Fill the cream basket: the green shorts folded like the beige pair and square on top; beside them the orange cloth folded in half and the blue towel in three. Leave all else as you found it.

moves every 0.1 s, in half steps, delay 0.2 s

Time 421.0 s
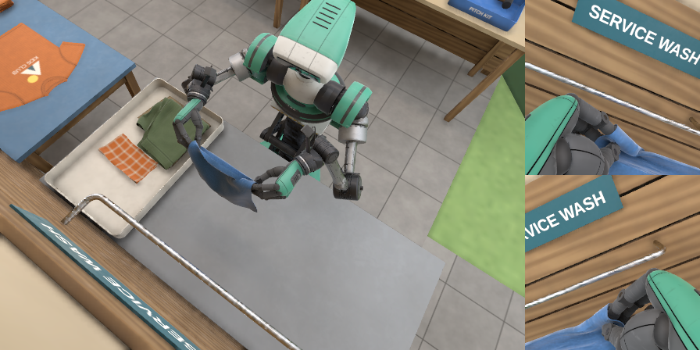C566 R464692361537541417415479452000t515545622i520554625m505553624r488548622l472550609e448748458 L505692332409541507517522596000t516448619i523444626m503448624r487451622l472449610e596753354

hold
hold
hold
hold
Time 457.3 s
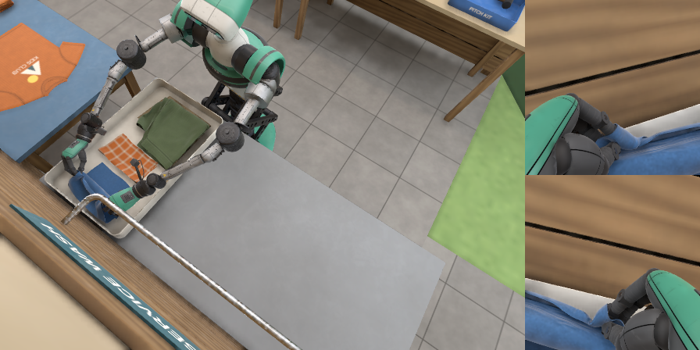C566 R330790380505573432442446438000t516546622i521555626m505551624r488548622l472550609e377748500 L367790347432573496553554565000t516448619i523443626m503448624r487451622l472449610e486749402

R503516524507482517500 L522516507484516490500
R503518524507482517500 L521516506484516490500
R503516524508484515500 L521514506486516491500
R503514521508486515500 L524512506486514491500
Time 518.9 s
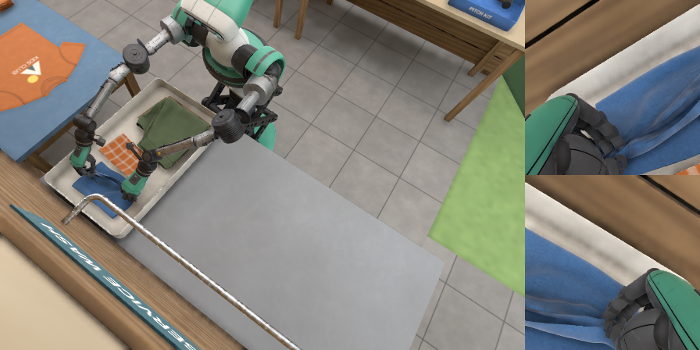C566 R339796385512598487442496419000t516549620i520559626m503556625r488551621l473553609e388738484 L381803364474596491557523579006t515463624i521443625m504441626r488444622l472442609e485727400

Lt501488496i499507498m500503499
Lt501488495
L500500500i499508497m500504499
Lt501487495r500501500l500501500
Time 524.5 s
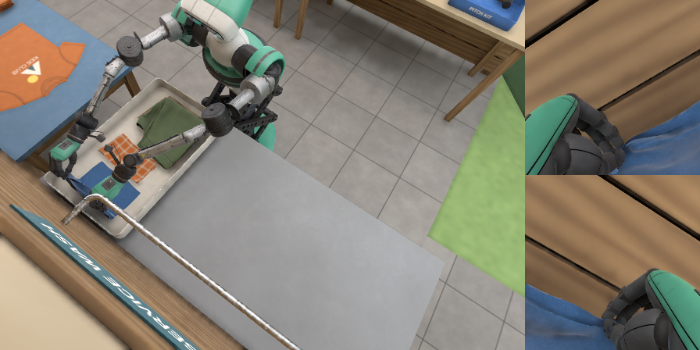C566 R328772370480580443452441435000t515549620i520559626m503556625r488551621l473553609e382734490 L365773343460587472553547571000t516457623i521443625m504443625r488448621l472446609e475728407

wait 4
R500500500 L500500500
R497500500 L497502500
R494504500500502500500 L496506501
R493504498 L494508502
R493506498500502500500 L494510500500502500500
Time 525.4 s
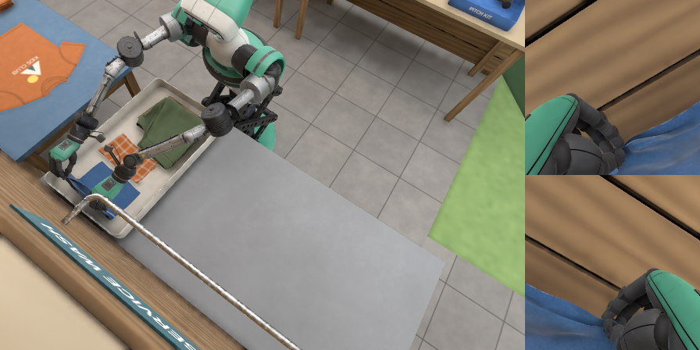C566 R327773370480580443452441435000t515549620i520559626m503556625r488551621l473553609e383734489 L365774343460587472553547571000t516457623i521443625m504443625r488448621l472446609e475729407

R493506498 L494512500
R496508498501502502500 L497512500
R499508498 L497510503500502500500
R498508501500502500500 L498510501
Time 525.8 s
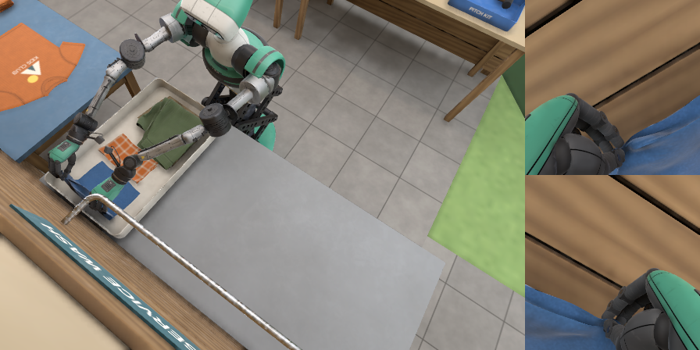C566 R326774370479580444451441435000t515549620i520559626m503556625r488551621l473553609e385735487 L363776343460587473553547570000t516457623i521443625m504443625r488448621l472446609e473731408

R501510504502502499500 L501512504
R502512506 L504514507502500499500
R507514508503500497500 L507514508
R508514509 L507516508
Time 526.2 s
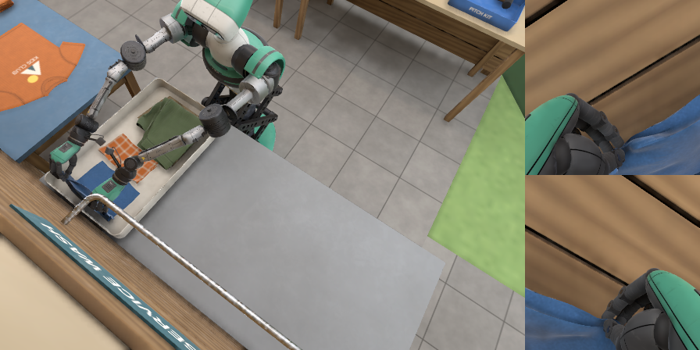C566 R326776370478580445450442435000t515549620i520559626m503556625r488551621l473553609e385736486 L363779344459587473554547570000t516457623i521443625m504443625r488448621l472446609e472732409

R506512510503500497500 L508516509
R506514510 L508514509
R508510509502500499500 L507510508502500499500
R507510508502500499500 L504508507
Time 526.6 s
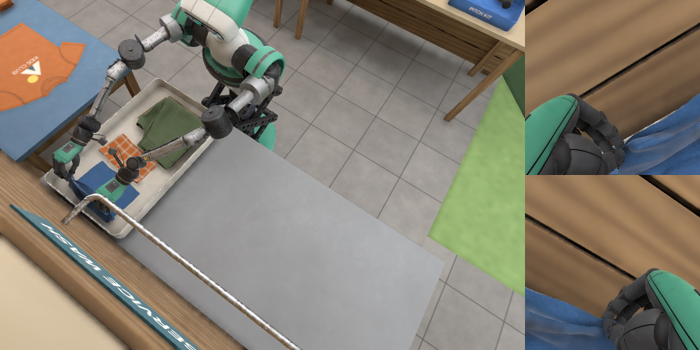C566 R327780372480582446449444434000t515549620i520559626m503556625r488551621l473553609e383737489 L365783346460588473554546570000t516457623i521443625m504443625r488448621l472446609e474733407

R502504506 L504504505
hold
hold
hold
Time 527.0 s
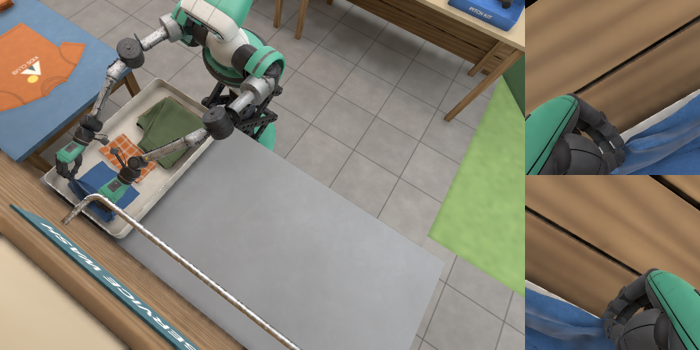C566 R328782373480582447449445434000t515549620i520559626m503556625r488551621l473553609e381738491 L366784347460588474554545571000t516457623i521443625m504443625r488448621l472446609e475732406

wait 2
R501498502502500499500 L503500503
R503498503
R505498506 L505498506
R508500509502500499500 L506498510502500499500
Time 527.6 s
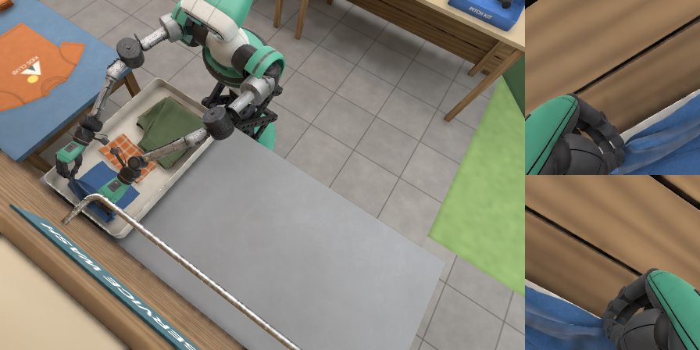C566 R328781373481583447448446434000t515549620i520559626m503556625r488551621l473553609e381737491 L366784347461588474554545571000t516457623i521443625m504443625r488448621l472446609e476732406

R509500513503500497500 L508498512
R512500514 L508498512503500497500
R510500515503500497500 L511498512
R512502516505498496500 L510498515503500497500
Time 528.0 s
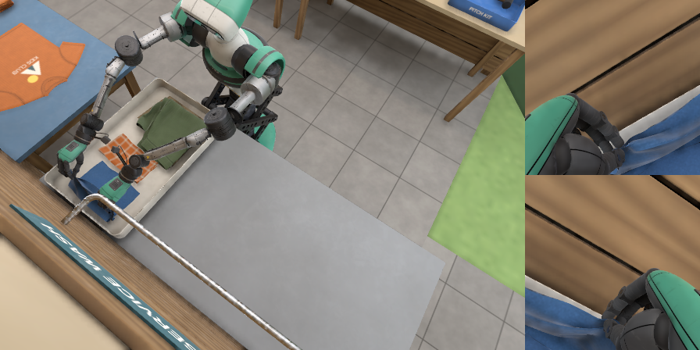C566 R330782375482584449448447433000t515549620i520559626m503556625r488551621l473553609e378736495 L367784349461589475555544571000t516457623i521443625m504443625r488448621l472446609e478731404

R512500516 L510500515
R512502516503500497500 L510498515504500499500
R510500515503500497500 L510498515
R509498513503500497500 L511498512503500497500
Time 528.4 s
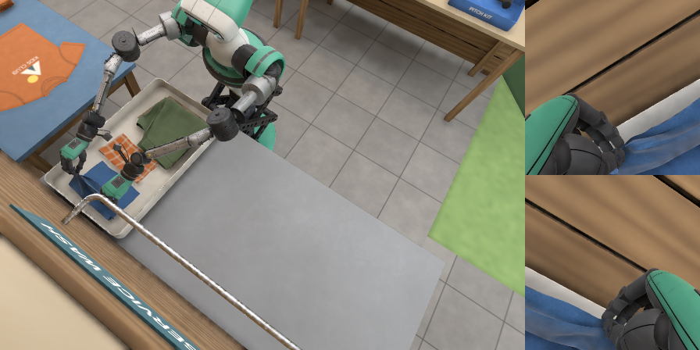C566 R332782379484585450447450431000t515549620i520559626m503556625r488551621l473553609e375735499 L369785352463590476555542572000t516457623i521443625m504443625r488448621l472446609e481729402

R511500512503500497500 L508500512
R509500511503500497500 L506500510502502499500
R505500509 L505500506502502499500
R504500505 L504498502502500499500
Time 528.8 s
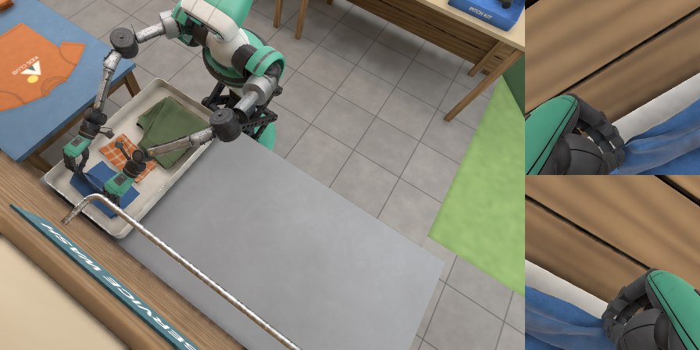C566 R334782381485586452446452431000t515549620i520559626m503556625r488551621l473553609e374734501 L371784354464591478556540573000t516457623i521443625m504443625r488448621l472446609e483728401

L503500503
hold
hold
hold
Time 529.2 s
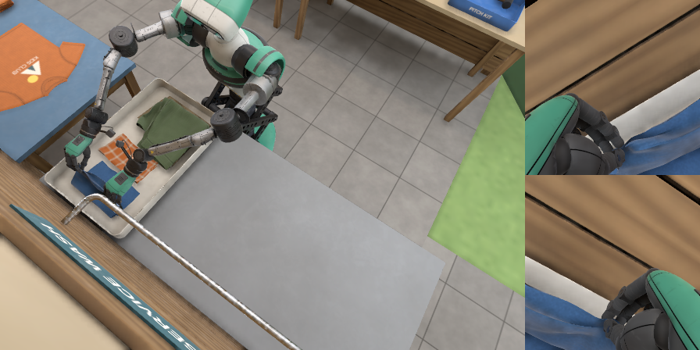C566 R335782382486587453446453430000t515549620i520559626m503556625r488551621l473553609e373733502 L372785355464591479556539573000t516457623i521443625m504443625r488448621l472446609e484727401

R503502503502500499500 L501500502
R504504505 L504504505
R505508509504500499500 L507508508502500499500
R508514512506500498500 L506512510
R509518513505500496500 L509516513502500499500
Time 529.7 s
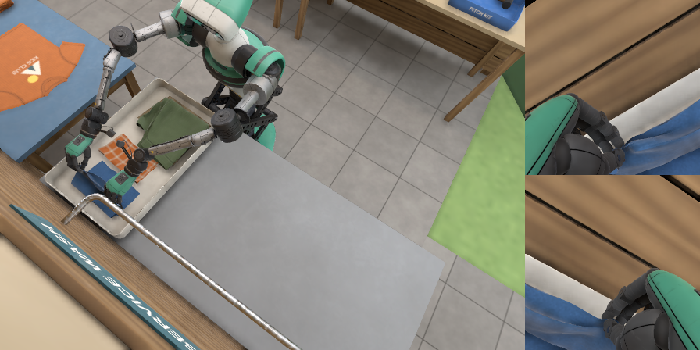C566 R336783383486587453446454430000t515549620i520559626m503556625r488551621l473553609e373733503 L372785355464591479556539573000t516457623i521443625m504443625r488448621l472446609e484727400

R512520514505500496500 L512518514503500497500e506496498
R513520515506500495500 L513518512503500497500
R513520515506500495500 L512518514503500497500
R510520515505500496500 L512520514503500497500
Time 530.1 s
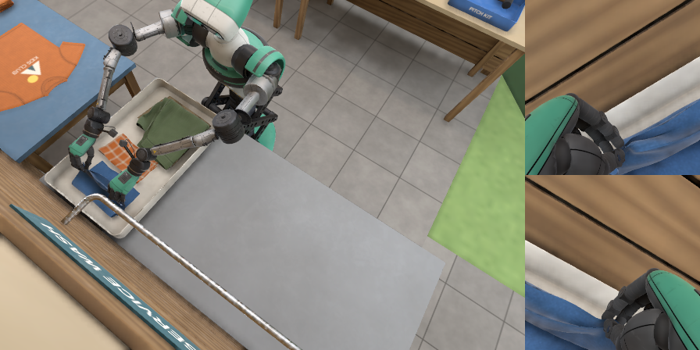C566 R337787385488589456445458428000t515549620i520559626m503556625r488551621l473553609e373733504 L374789358466592481557537574000t516457623i521443625m504443625r488448621l472446609e485727400

R509520513506500498500 L509516513
R509518513506500498500 L508514512502500499500
R511514512505500496500 L509514511502500499500
R509516511 L509514511502500499500
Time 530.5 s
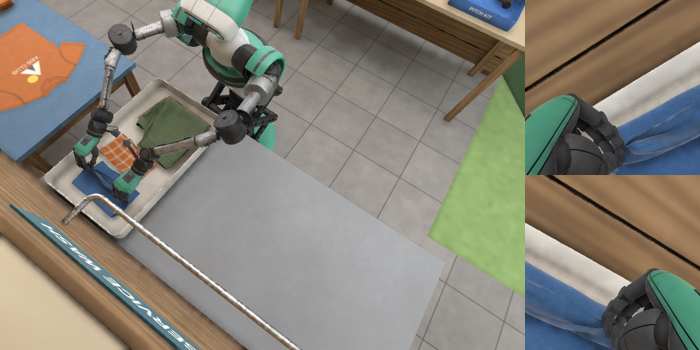C566 R340791388491591460443462427000t515549620i520559626m503556625r488551621l473553609e372734506 L376793360467593482557535574000t516457623i521443625m504443625r488448621l472446609e487728399

R509516511503498497500 L509514511502500499500
R508516512503498497500 L508514512503500497500
R508514512503500497500e497498503 L509514511
R509516511503500497500e498496501 L509514511
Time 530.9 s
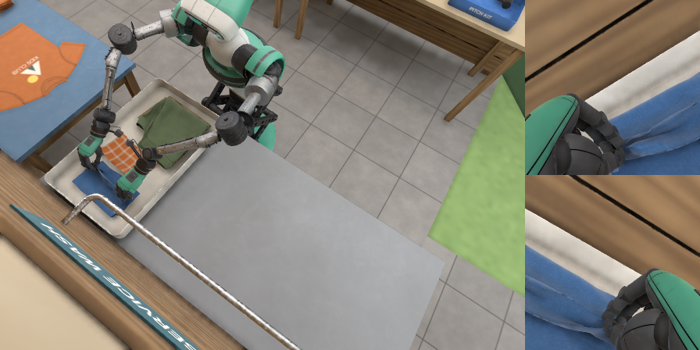C566 R342795390493592462443465426000t515549620i520559626m503556625r488551621l473553609e371735507 L378796363468593483558533575000t516457623i521443625m504443625r488448621l472446609e488729398

R508512509504500499500 L508514509
R507510508 L505510506503500500500
R505510506502500499500 L505508506
R504508505502500499500 L504506505
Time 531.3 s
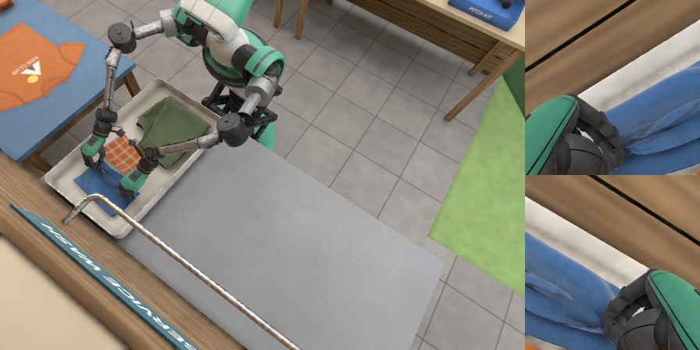C566 R343798393495593464443468425000t515549620i520559626m503556625r488551621l473553609e371734508 L380799365469594484558532575000t516457623i521443625m504443625r488448621l472446609e489730398

R503504503502500499500 L503504503
R503502503
L501500502
hold
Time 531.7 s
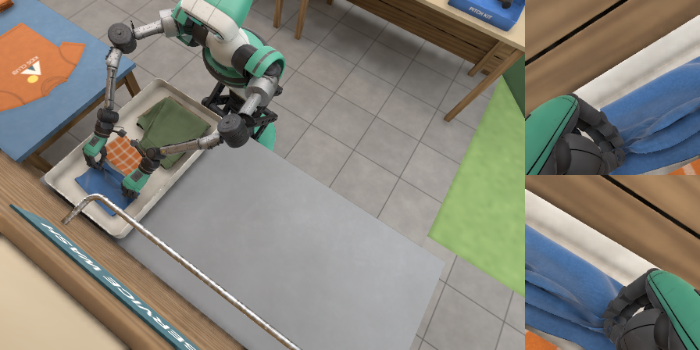C566 R344800394495594466442469424000t515549620i520559626m503556625r488551621l473553609e371735508 L381801366469594485558531575000t516457623i521443625m504443625r488448621l472446609e490731398

hold
L500498500
Rt504524486 Li499510497
R500498500502500499500t503515493i500482493m501494497r500502500l500502500 L500498500502500499500t500493497i500508498m500503499r500499500l500499500
R501498502505500496500t500497502i501493498m501500500r500506500l500506500 L501498502503500497500t500503500i500502499m500499500r500495500l500495500
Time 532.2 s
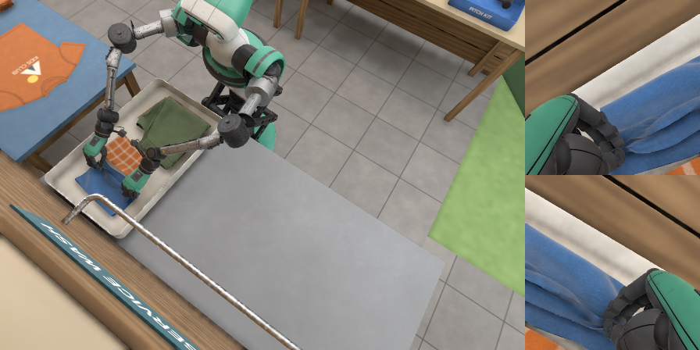C566 R344800394495594466442469424000t515549620i520559626m503556625r488551621l473553609e371735508 L381801366469594485558531575000t516457623i521443625m504443625r488448621l472446609e490731397

R503498503506500495500t499486504i500499499m500502500r500508500 L503500503506500495500t499507501i500499500m500498500r500493500l499493500e493486504
R501498504510500494500t499483504i499500499m500503500r500507500l500507500 L503500503508500493500t499508501i500497500m500497500r500494500l500494500
R500498506512500492500t499484503i499502499m500504500r500505500l500505500 L501498504509500492500t500508500i500495500m500497500r500495500l500495500
R501498504513502491500t500493501i500503500l500504500 L502498506509500492500t500504500
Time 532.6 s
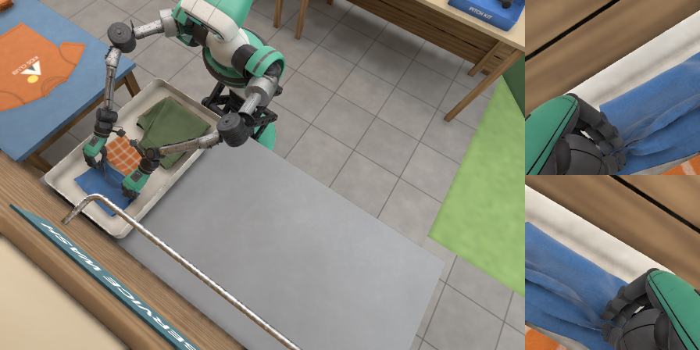C566 R345800394499595470441475423005t515538623i521558625m504558625r488559621l472559609e371733507 L381801366472595489559526576006t515463624i521443625m504442625r488442621l472440609e489729398

R502500506513502491500i500503500m500503500r500503500l500504500 L504500505509500492500t500503500i500496500m500497500r500496500l500496500
R502496506511500491500t500499500i500503501m500503501r500503500 L504500505509500492500t500503500i500497500m500496500r500496500l500496500
R502496506511500491500t500499500i500502500m500502500l500502500e505490490 L502498506510500494500
R504498505511500491500i500502500m500502500r500502500l500502500 L504498507510500494500t500503500i500498500m500498500r500498500l500498500
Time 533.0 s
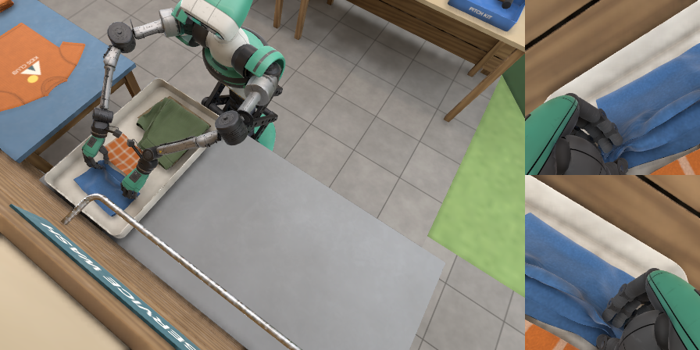C566 R345800396505597478439486422016t515531624i521562625m504562625r488563621l472565609e372731505 L382801367477597495560518578016t515468624i521437625m504438625r488437621l472435609e488728399

R505498506512500492500t500499500 L507498508509500492500m500499500
R507498508512500492500t500498500i500502500m500502500r500502500l500502500 L508500509509500492500t500502500i500498500m500498500r500498500l501498500
R505498506512500492500 L508498509509500492500
R505500506509500492500i500502500 L507498508509500495500t500502500i500498500m500498500r500498500l500498500
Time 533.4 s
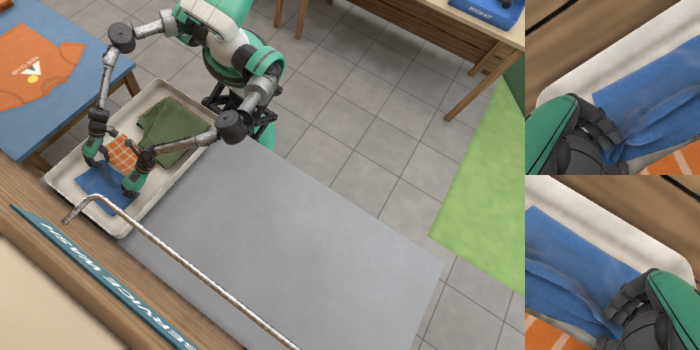C566 R346800397510598485439494421019t515530624i521564625m504564625r488565621l472567609e373730503 L383801369482598501560510579021t515471624i521436625m504436625r488435621l472433609e487727399

R505498503508500493500t500499500i500501500m500501500l500501500 L504498505506500498500
Ri500501500r500501500l500501500 L503498503503500497500
R503492500 L501494502
R501486502t500499500m500501500l500501500 L500486500i500499500r500499500
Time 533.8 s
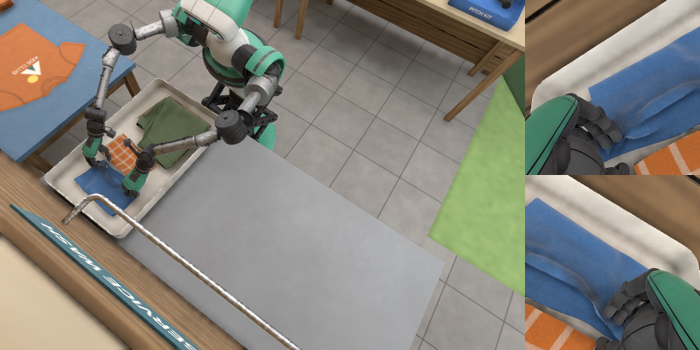C566 R347800398516598491439503421023t515528624i521566625m504566625r488566621l472568609e374730502 L384801370485599506561504579025t515473624i521434625m504433625r488433621l472431609e487727399

R498478501498500501500 L500478500
R500472500497500503500t500499500i500501500m500501500r500501500l500501500 L500472500e503482500
R500468500 L500468500e501478502
R500466500498500501500t500499500l500501500 L500466500t500501500m500499500l500499500
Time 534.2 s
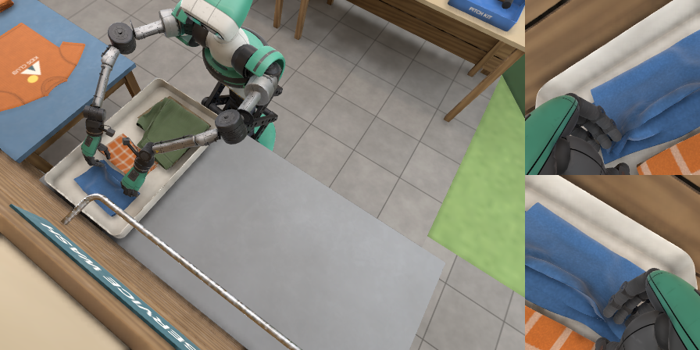C566 R347797398515598491439502421024t515527624i521566625m504567625r488567621l472569609e374729502 L384798370485599506561504579025t515473624i521433625m504433625r488432621l472431609e488726399

R498468501 L500466500
R500474503t500499500i500501500m500501500r500501500l500501500 L500474500
R500478500 L500480500
R502486499 L500486500
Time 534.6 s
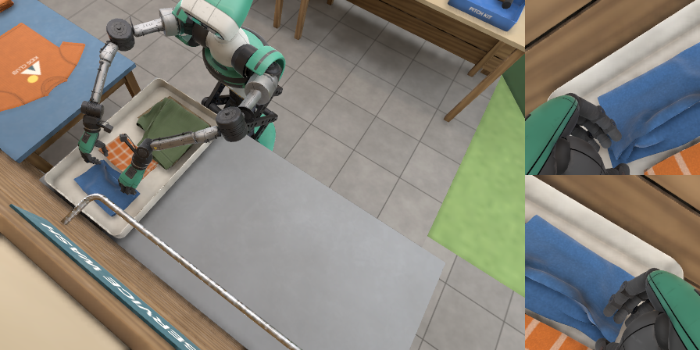C566 R347790398514598490439501421026t515527624i521567625m504567625r488568621l472570609e373726504 L384791370486599506561504579026t515474624i521433625m504432625r488432621l472430609e488722399

R502494499498500501500 L500492500
hold
hold
R500492503t501499500i500501500m500501500r500501500l500501500 L501494502t501502500i500498500m500498500r500498500l500498500
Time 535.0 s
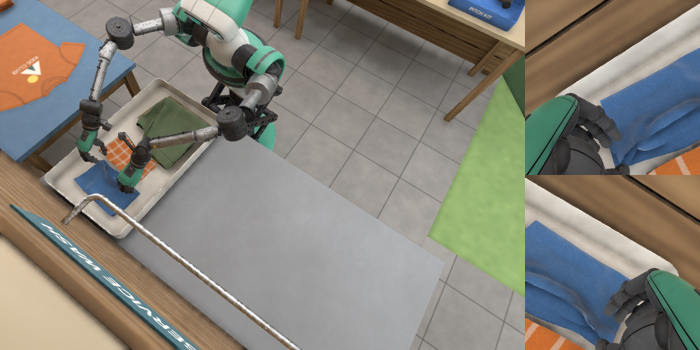C566 R347788398514598489439500421027t514526624i521568625m504568625r488568621l472570609e373725504 L384789370486599506561504579027t514474624i521433625m504432625r488432621l472430609e489721399

R501486504497500503500t501497500i500502500m500502500r500502500l500503500e497486505 L501486502498502501500t501504500i500497500m500497500r500497500l500496500
R501476504494500505500t500494500i500505500m500505500r500505500l500505500e496478517 L504474502495502504500t500505500i500495500m500495500r500495500l500495500
R501466507490500506500t500498500i500502500m500502500r500502500l500502500 L507466502492500507500t500503500i500497500m500497500r500497500l500497500
R502458509488500508500t500495500i500506500m500506500r500506500l500505500 L508458503491500508500t500505500i500495500m500495500r500495500l500495500
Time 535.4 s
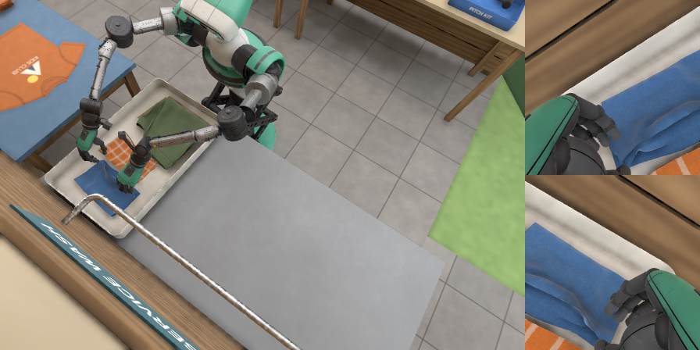C566 R347785398512598487439497421032t515523624i521570625m504570625r488571621l472573609e372723506 L384786370484599505561505579033t515477624i521429625m504429625r487429621l472426609e490720398

R504454510489500509500t500498500i500502500m500502500r500502500l500502500 L510454505489502509500t500503500i500497500m500497500r500497500l500498500
R502450511488500511500t500493500i500506500m500506500r500506500l500506500 L511448504488502508500t500506500i500494500m500495500r500494500l500495500e527468498
R502450511487500509500t500498500i500501500m500501500r500501500l500502500 L511448504488500508500t500503500i500498500m500498500r500498500l500498500e524466500
R502450511487500509500t500494500i500506500m500506500r500506500l501506500 L510450505489500509500t500506500i500495500m500494500r500495500l500494500
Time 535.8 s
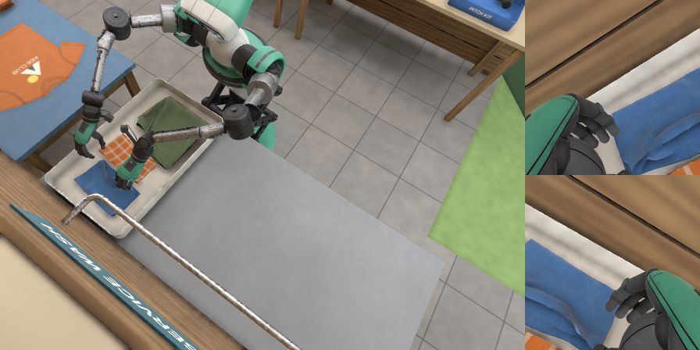C566 R348777400506598480439488422040t515520624i521575625m504575625r487575621l472577609e371719511 L386778370479598499561514578042t515481624i521425625m504425625r487424622l472423609e494716397

R502454511487500509500t500498500i500502500m500502500r500502500l500502500e495480528 L510456505489502509500t500502500i500498500m500498500r500498500l500498500
R502454511488500511500t500493500i500507500m500507500r500507500l500506500e497478527 L511454504489502509500t500506500i500494500m500494500r500494500l501496500
R503456513489500509500t500498500i500501500m500501500r500502500l500501500 L514454504488500508500t500502500i500498500m500498500r500498500
R502458517487500509500t500494500i500506500m500506500r500506500l500506500 L515456505487500509500t500506500i500494500m500494500r500494500l501496500
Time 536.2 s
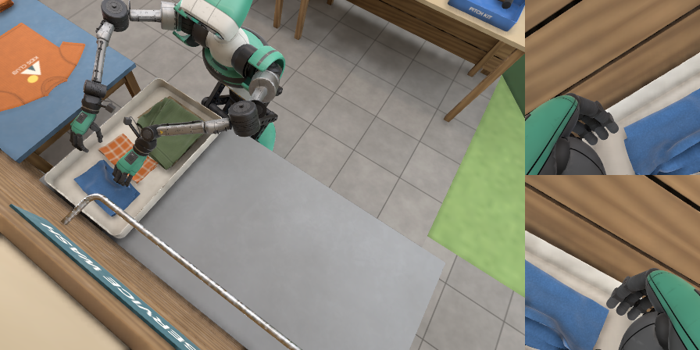C566 R348766402498595469441475424052t515514625i521580625m504580625r487581621l472583609e369713519 L388766371472595490560525576053t515487624i521419625m504419625r487419622l472417609e501709397

R500450518485502510500t500498500i500502500m500502500r500502500l500502500 L515450505488500511500t500502500i500498500m500498500r500498500l500498500
R503452521487502509500t500493500i500507500m500507500r500506500l500505499 L518450508488500511500t500507500i500493500m500494500r500493500l500497500
R503450521488500511500t500498500i500502500m500502500r500502500l500501500 L521448508486500512500t500502500i500498500m500498500r500498500e534484499
R503450524486500512500t500493500i500506500m500506500r500506500l501504499 L522448510486502512500t500506500i500494500m500494500r500494500l500496499e535482501
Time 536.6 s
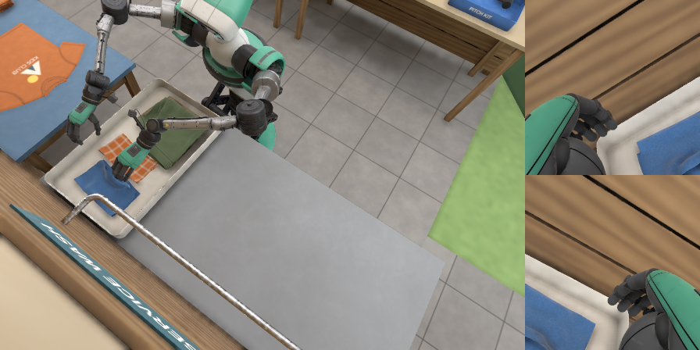C566 R348756405491592461442463427062t515508625i521586625m504586625r487586622l472588609e368712527 L391757372465592482558536573063t515492624i521414625m504414625r487413622l473413609e507707396

R503448524485500510500t500497500i500503500m500503500r500503500l500502499 L521448508485502510500t500502500i500498500m500498500r500498500e531484502
R500450524485500510500t500493500i500507500m500507500r500507500l500506498 L521450508485500510500t500507500i500493500m500493500r500493500l499493498e533490501
R500454524486500512500t500497500i500503500m500503500r500503500l500504499 L521452508486500512500t500502500i500498500m500498500r500498500l500497499e528490502
R501456523488500511500t500493500i500506500m500507500r500506500l500507497 L519454507488500511500t500507500i500494500m500494500r500494500l500495498e530494501
